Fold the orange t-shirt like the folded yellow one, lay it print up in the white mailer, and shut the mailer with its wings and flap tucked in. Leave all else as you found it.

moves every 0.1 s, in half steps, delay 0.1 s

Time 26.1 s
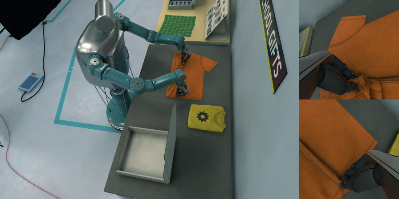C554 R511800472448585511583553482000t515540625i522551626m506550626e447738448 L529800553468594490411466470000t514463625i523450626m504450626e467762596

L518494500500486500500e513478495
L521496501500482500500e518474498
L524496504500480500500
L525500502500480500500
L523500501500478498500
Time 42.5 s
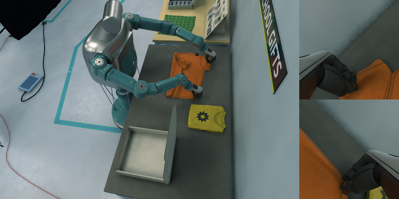C554 R543802466502600500598498479000t515536626i520552626m504550627e451742444 L581803547502600500402502522000t514465625i521452625m505452625e499743595

R498500499500500498500 L500490500500500498500
R498496499499500496500 L498478500499500496500e503488520
R496488499499500494500 L496464499499500494500
R494482501498500492500i498490496 L492458502498500492500
R494480501498500492500 L486458503498500492500
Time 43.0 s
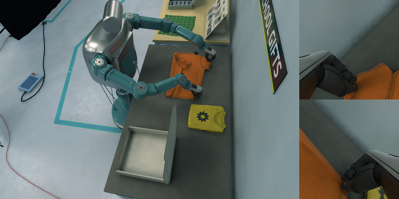C554 R543801466505600499598494479000t514537626i522550625m504550627e450742442 L580797546505600499402505522000t514465625i521451625m505452625e499742599

R492482502498500492500 L480460503498500492500
R492484502498500492500 L478462503499500494500
R490486500498500492500 L477464506499500494500
R488484503500500492500 L473466507499500494500
R486486503500500494500 L468470506499500494500
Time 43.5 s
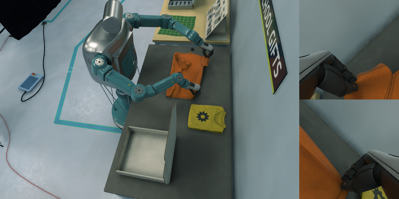C554 R540796466514599497597486479000t514537626i521550626m504550627e447742436 L574786548513599497403513521000t514465625i521451625m505452625e497739611

R486488503499500494500 L467472506498500492500
R486490503498500492500 L467474506498500492500
R488492503498500492500 L468480506499500494500
R490494502 L472486505
R492496500500500498500 L479492505500500498500e495492520
